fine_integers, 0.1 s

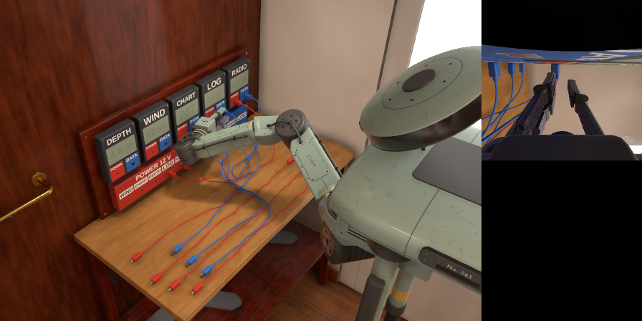R 884 -298 984, 25 -97 0, 2 0 100, 20. Base. Camera -35 736 1832, 50 -62 -61, -78 -63 0
88443,-29849,98357,15620,2127,1842,2007,0,0,0

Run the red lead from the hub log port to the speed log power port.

86621,-26976,100148,16083,2794,1867,2007,13,-3,1
